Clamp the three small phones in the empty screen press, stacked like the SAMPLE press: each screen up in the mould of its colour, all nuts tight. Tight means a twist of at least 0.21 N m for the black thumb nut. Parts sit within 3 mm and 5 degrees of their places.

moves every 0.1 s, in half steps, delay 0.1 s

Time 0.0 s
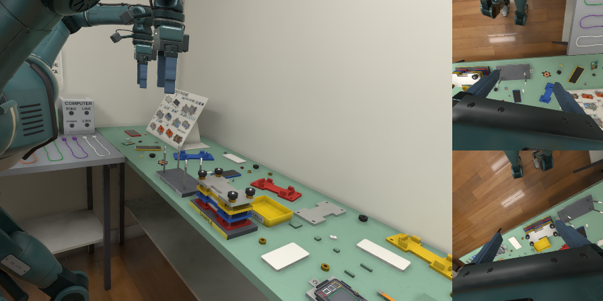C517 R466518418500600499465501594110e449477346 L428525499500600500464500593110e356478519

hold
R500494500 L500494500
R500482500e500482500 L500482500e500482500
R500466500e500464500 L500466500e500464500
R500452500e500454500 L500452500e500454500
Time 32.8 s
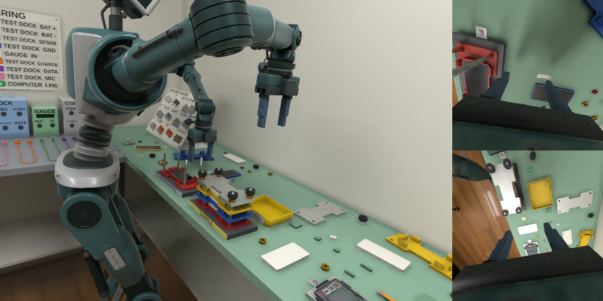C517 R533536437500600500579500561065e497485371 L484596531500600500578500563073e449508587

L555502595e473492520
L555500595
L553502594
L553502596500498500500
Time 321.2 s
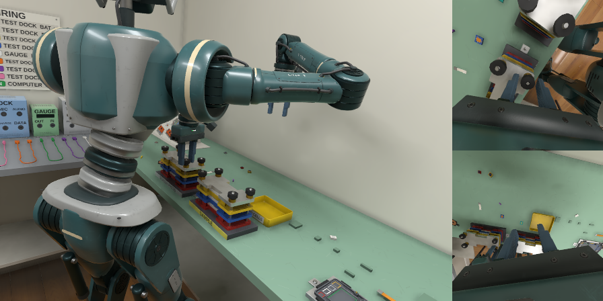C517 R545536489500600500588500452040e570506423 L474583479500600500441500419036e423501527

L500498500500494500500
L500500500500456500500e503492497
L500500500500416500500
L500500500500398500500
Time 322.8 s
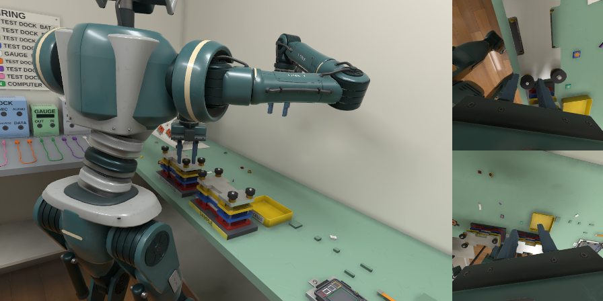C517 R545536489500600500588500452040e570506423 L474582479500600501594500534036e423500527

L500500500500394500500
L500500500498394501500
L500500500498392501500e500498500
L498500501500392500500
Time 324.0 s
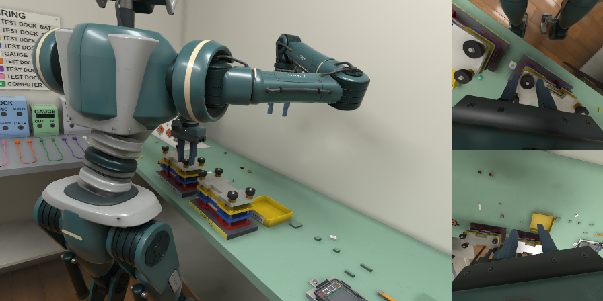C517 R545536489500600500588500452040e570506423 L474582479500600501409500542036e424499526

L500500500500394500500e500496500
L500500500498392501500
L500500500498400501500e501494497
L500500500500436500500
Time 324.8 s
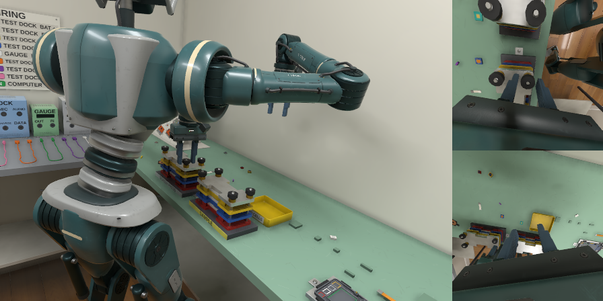C517 R545536489500600500588500452040e570506423 L474582479500600500414500450036e424497526

hold
hold
hold
L500500500500508500500
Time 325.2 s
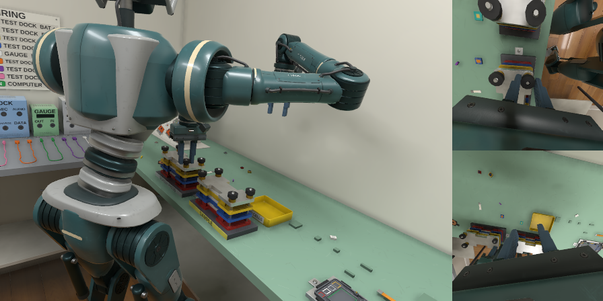C517 R545536489500600500588500452040e570506423 L474582479500600500414500450027e424497526

L500500500500544500500
L500500500500584500500
L500500500500602500500
L500500500500606500500e500500500
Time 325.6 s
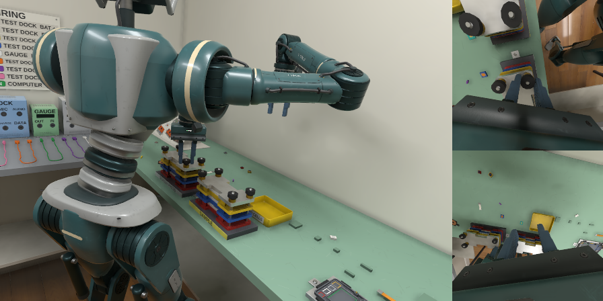C517 R545536489500600500588500452040e570506423 L474582479500600500401500488027e424498526

L500500500500608500500
L500500500500608500500
L500500500500608500500
L498500501500608500500e500498500
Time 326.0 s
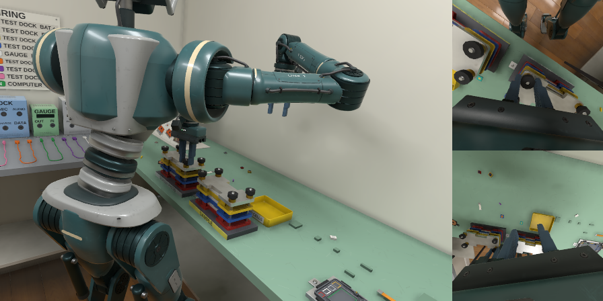C517 R545536489500600500588500452040e570506423 L474582479500600500421500561027e424499526

L498500501500608500500
L498500501500608500500
L498500501500606500500
L498500501500606500500e498498501
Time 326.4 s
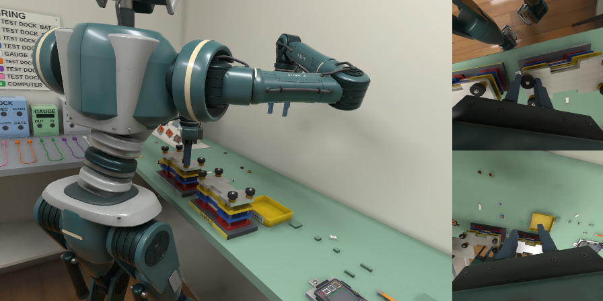C517 R545536489500600500588500452040e570506423 L474583479500600500497500600027e424500526

L498500501500608500500
L498500501500608500500
L499500503500606500500
L499500503502606499500e500496500
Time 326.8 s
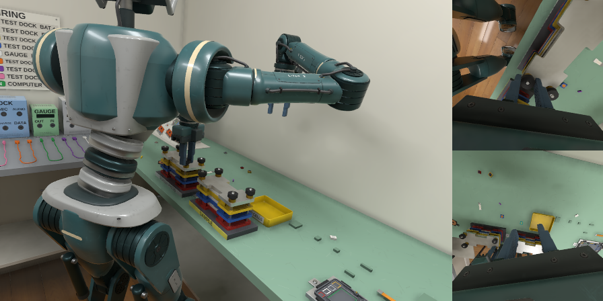C517 R545536489500600500588500452040e570506423 L474583478500600500568500573027e423500527

L499500503502608499500
L499500503500606500500
L499500503500606500500
L499500503502608499500e498494501
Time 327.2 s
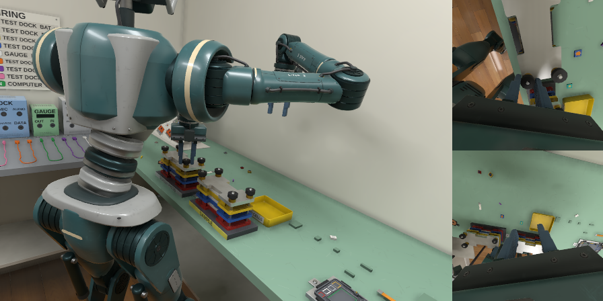C517 R545536489500600500588500452040e570506423 L474583478500600500599500514027e423500527

L499500504502608499500
L501500504502606499500
L501500504502608499500
L501500504502608499500
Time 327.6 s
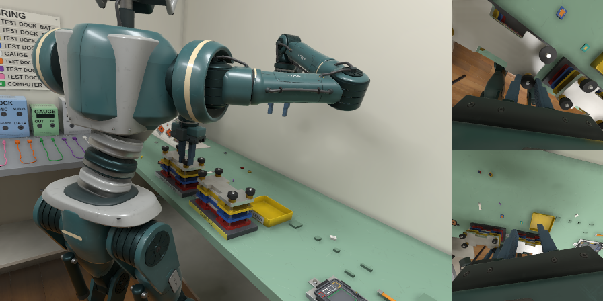C517 R545536489500600500588500452040e570506423 L474583478500600500574500432027e423501527

L501500502500606500500e500496500
L501500502500606500500
L501500502502608499500
L503500501499608498500
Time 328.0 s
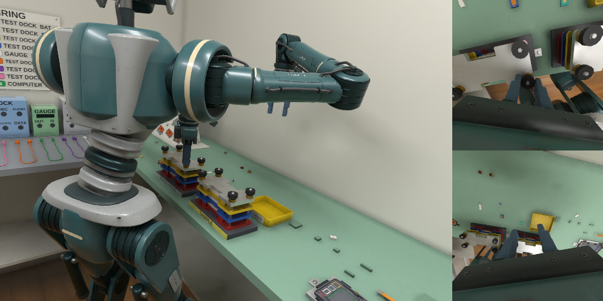C517 R545536489500600500588500452040e570506423 L474583479500600500515500401027e423500527

L503500501500608500500e500498500
L503500501500602500500
L503500501500564500500
hold
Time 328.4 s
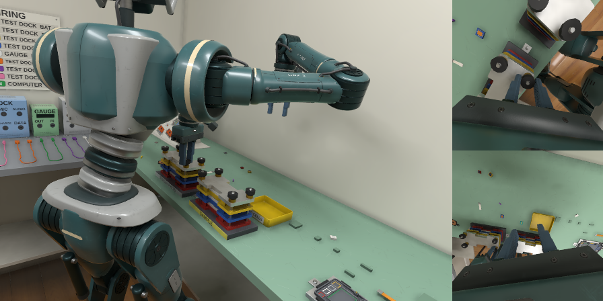C517 R545536489500600500588500452040e570506423 L474583479499600500445500417027e423501527

hold
L502500499499500498500
hold
hold
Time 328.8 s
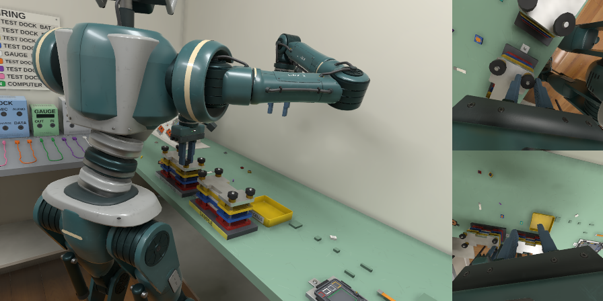C517 R545536489500600500588500452040e570506423 L474583479500600500441500419027e423501527

L502500499500500500510
L502500499500500500509
L500500500
hold
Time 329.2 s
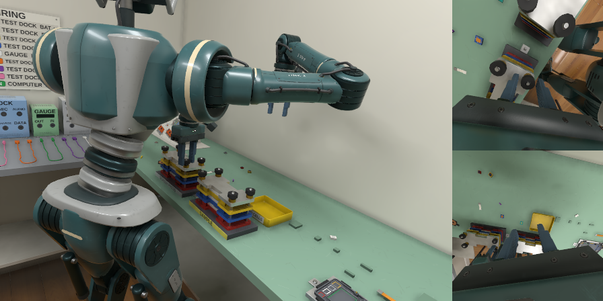C517 R545536489500600500588500452040e570506423 L474583479500600500441500419036e423501527

L498500501500492500500
L500500500500456500500
L500500500500416500500e503496497
L500500500500398500500
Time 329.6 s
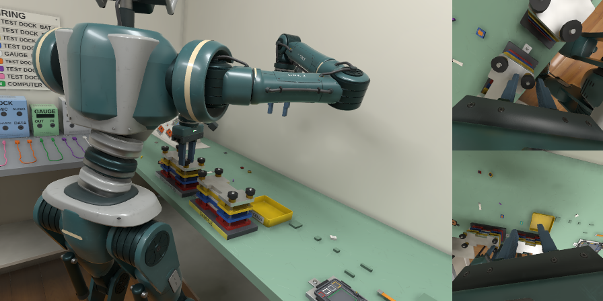C517 R545536489500600500588500452040e570506423 L474583479500600500460500409036e423501527

L500500500500394500500
L500500500500392500500e500498500
L500500500500394500500
L500500500500394500500
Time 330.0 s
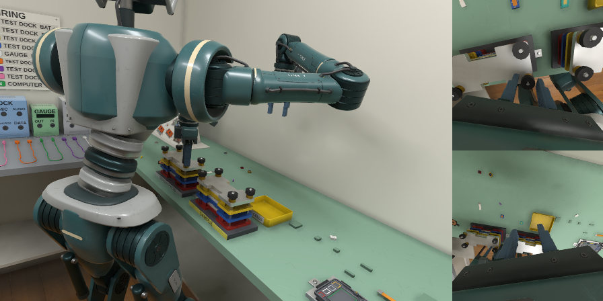C517 R545536489500600500588500452040e570506423 L474583479500600500535500406036e423500527

L500500500500392500500e500498500
L500500500500392500500
L500500500500394500500
L500500500500394500500e500498500
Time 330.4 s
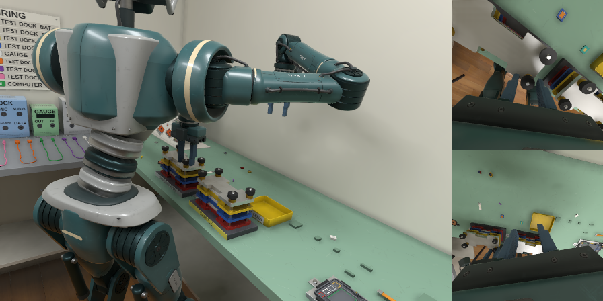C517 R545536489500600500588500452040e570506423 L474583479500600500591500459036e423500527

L500500500500394500500
L500500500500394500500e500496500
L500500500498394501500
L500500500498394501500e498494501
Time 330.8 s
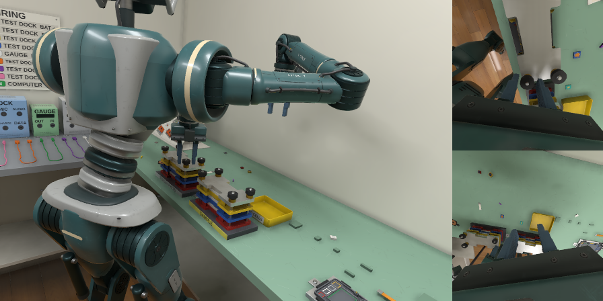C517 R545536489500600500588500452040e570506423 L474583479500600501594500534036e423500527

L500502500500392500500
L500500500500392500500
L499500498500392500500
L498500501500392500500e500498500
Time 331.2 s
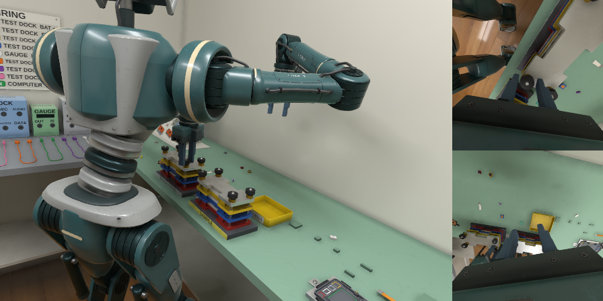C517 R545536489500600500588500452040e570506423 L474583479500600500543500590036e423500526

L500500500500392500500
L500500500500392500500e500496500
L500500500498394501500
L500500500498394501500e498494501
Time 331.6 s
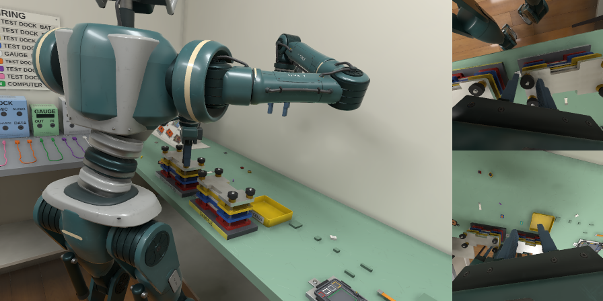C517 R545536489500600500588500452040e570506423 L474583479500600501466499594036e424500526

L500500500500394500500
L500500500500394500500
L500500500500392500500
L500500500500394500500e500496500
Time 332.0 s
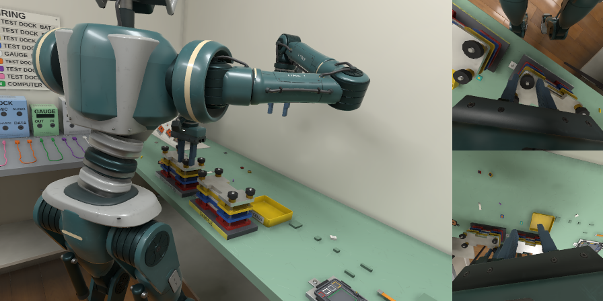C517 R545536489500600500588500452040e570506423 L474583479500600500410500543036e424499526

L500500500500394500500
L500500500500394500500
L500500500500400500500e503496497
L500500500500438500500
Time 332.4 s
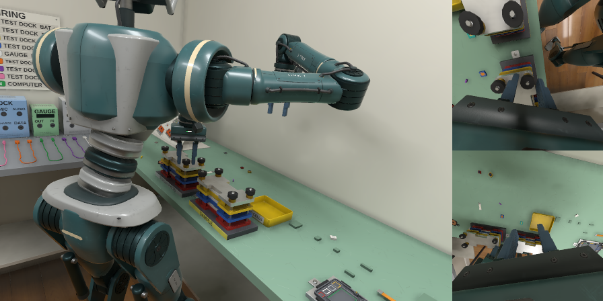C517 R545536489500600500588500452040e570506423 L474583479500600500406500467036e424499526

L500500500500476500500
hold
hold
L500500500500502500464
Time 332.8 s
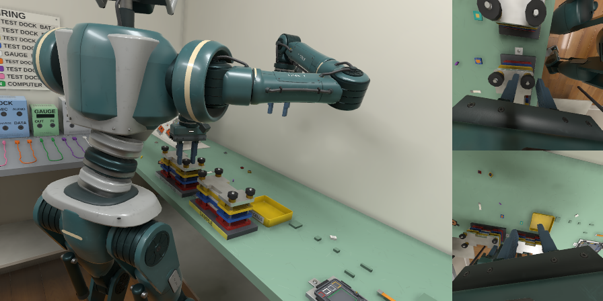C517 R545536489500600500588500452040e570506423 L474583479500600500414500450036e424498526

hold
hold
hold
L500500500500506500500
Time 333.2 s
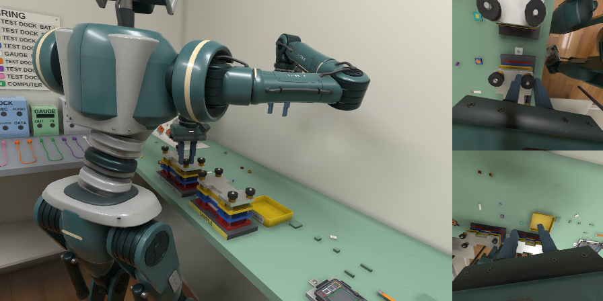C517 R545536489500600500588500452040e570506423 L474583479500600500413500450026e424498526

L500500500500542500500
L500500500500582500500
L500500500500604500500
L500500500500608500500e500498500
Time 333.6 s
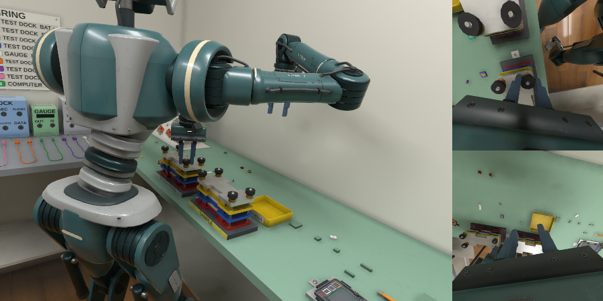C517 R545536489500600500588500452040e570506423 L474583479500600500401500487026e424499526

L500500500500608500500
L500500500500606500500
L500500500500608500500
L500500500500608500500e500498500
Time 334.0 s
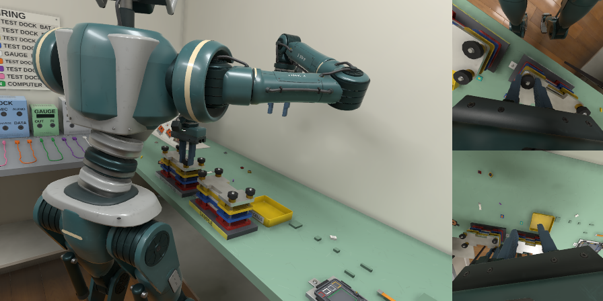C517 R545536489500600500588500452040e570506423 L474583479500600500421500561026e424499526

L498500501500608500500
L498500501500608500500
L498500501500606500500
L498500501500608500500e498496501
